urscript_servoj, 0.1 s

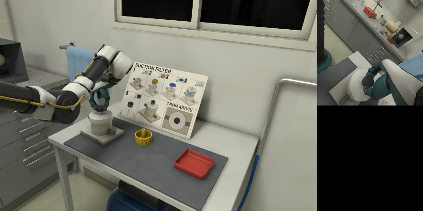R joints 50 13 63 48 -108 -76, 573 -241 145, 0 0 -100, 11 99 0, 27, tips 15 25 124, 24 67 125, 6 67 125, -10 43 56, -22 42 51. Torso joints 456. Base. Camera -234 -650 568, 89 17 -42, 20 -98 4
servoj([0.8744, 0.2292, 1.0974, 0.8415, -1.8925, -1.3215])
rq_move(182)
set_thumb([0.015, 0.025, 0.124])
set_index([0.024, 0.067, 0.125])
set_middle([0.006, 0.067, 0.125])
set_ring([-0.010, 0.043, 0.056])
set_little([-0.022, 0.042, 0.051])
set_torso([0.456])
set_base([0.000, 0.000, 0.0000])

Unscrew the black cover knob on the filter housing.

servoj([0.9153, 0.2235, 1.0220, 0.8379, -1.9263, -1.4167])
rq_move(221)
set_thumb([0.016, 0.039, 0.121])
set_index([0.022, 0.057, 0.123])
set_middle([0.006, 0.060, 0.123])
